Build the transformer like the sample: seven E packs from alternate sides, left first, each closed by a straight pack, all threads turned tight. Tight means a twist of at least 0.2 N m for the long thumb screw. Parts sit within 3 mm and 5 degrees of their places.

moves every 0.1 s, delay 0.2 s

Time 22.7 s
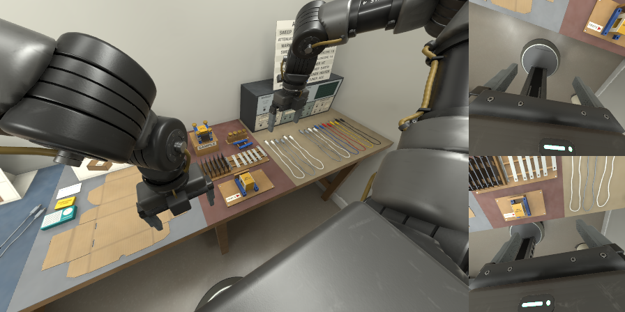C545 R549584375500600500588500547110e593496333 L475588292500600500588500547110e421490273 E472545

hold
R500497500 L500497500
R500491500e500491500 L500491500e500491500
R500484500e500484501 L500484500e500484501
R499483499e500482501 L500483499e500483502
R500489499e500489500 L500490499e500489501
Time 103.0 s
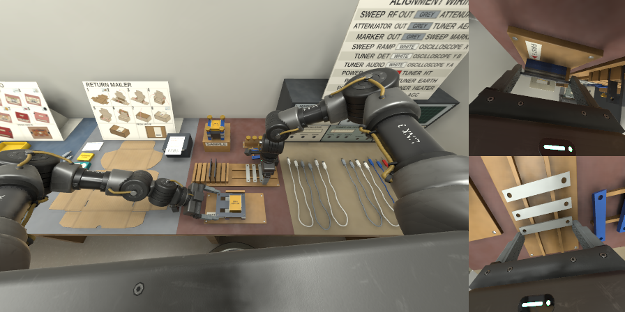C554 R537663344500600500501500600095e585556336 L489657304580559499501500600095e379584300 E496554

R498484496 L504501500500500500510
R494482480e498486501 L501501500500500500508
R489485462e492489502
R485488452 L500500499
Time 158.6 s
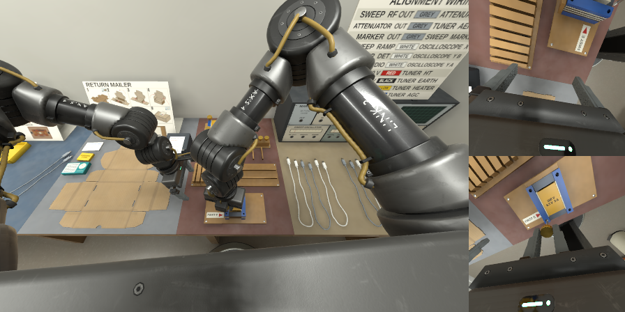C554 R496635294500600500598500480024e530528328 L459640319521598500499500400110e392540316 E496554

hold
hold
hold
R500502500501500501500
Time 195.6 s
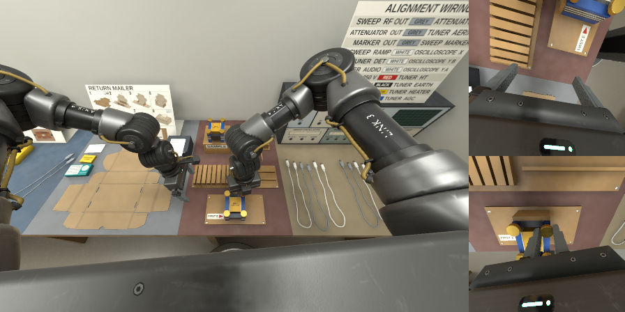C554 R512651314503600498597498525024e555547337 L459644319521598500499500400110e392543317 E496554

R500500500500530500500
R500500500500548500500
R500500500500557500500
R500500500500559500500
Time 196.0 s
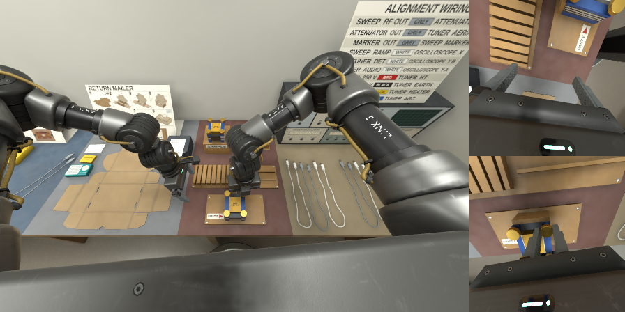C554 R512652314502600497600498494024e557550337 L459644319521598500499500400110e392543317 E496554

R500500500500560500500e507508500
R500500500500560500500
R500500500500559500500
R500500500500559500500
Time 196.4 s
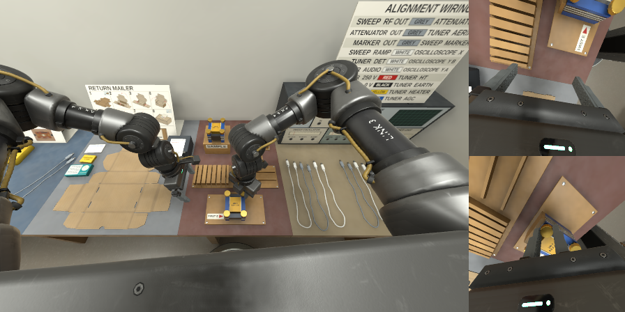C554 R511652314499600497561498420024e561553338 L459644319521598500499500400110e392543317 E496554

R500500500500560500500
R500500500500560500500e502505500
R500500500500560500500
R501500500500559500500
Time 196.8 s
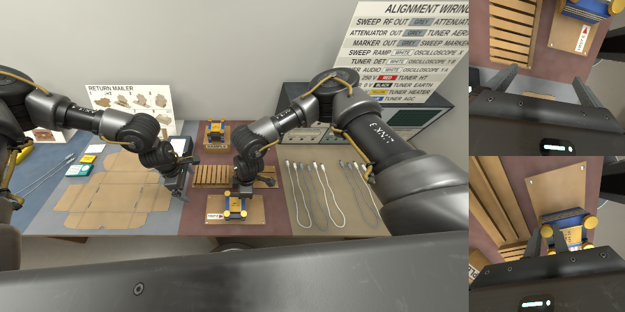C554 R511652314497600499478498402024e563557338 L459644319521598500499500400110e392544317 E496554

R501500500500559500500e500504500
R501500500500560500500e492492500
R501500500500559500500
R501500499500559500500
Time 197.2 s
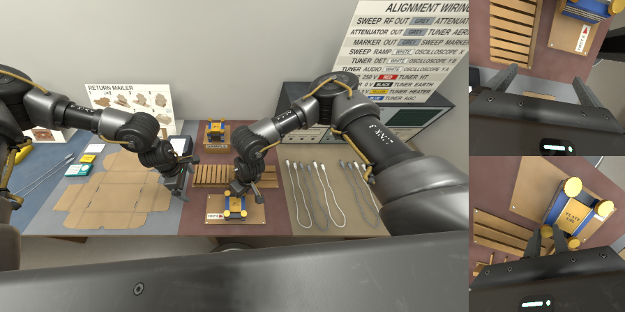C554 R511652314497600502411498455024e562557338 L459644319521598500499500400110e392543317 E496554

R501500499500559500500e493497500
R501500499500559501500e491490500
R501500499500560501500
R501500499500560500500
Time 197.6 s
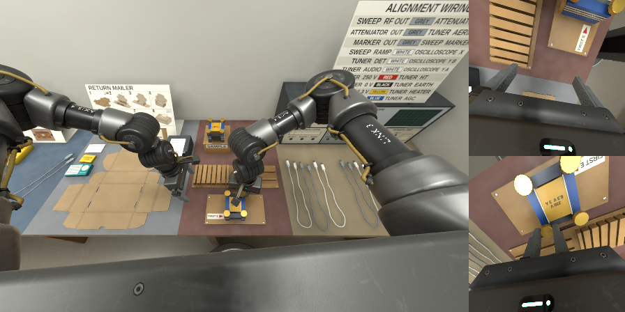C554 R512651314499600504408498538024e559555337 L459644319521598500499500400110e392543316 E496554

R500500499500560500500e494497500
R500500499500560500500e492490500
R500500499500560500500
R500500499500559500500
